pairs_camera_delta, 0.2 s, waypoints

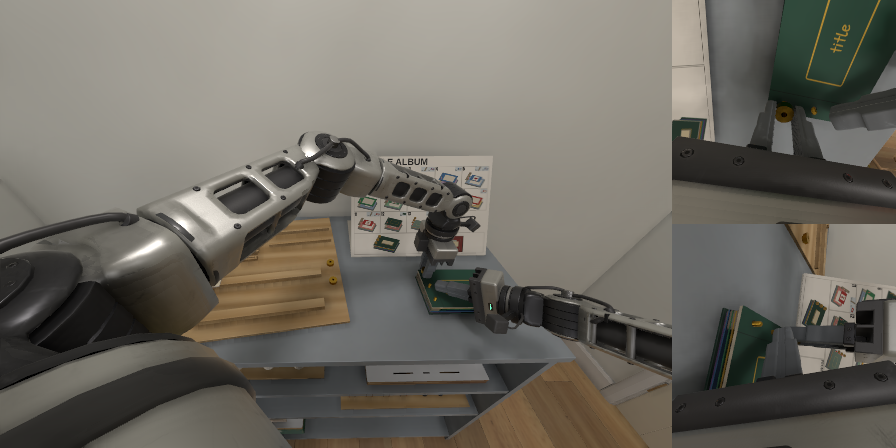R 252 148 534, -64 -3 77, -31 -90 -30, 0. L 235 118 585, 0 80 60, -1 60 -80, 20. Base. Camera 504, 0 -80 -60

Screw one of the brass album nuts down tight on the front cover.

R: position x=+0 y=+0 z=+1 rotation rx=+0.4 ry=-0.1 rz=+0.0 | L: position x=+2 y=+1 z=+1 rotation rx=+0.1 ry=-0.1 rz=+0.1 grip=-5 | base forward=+0 left=+0 turn_left=+0.0
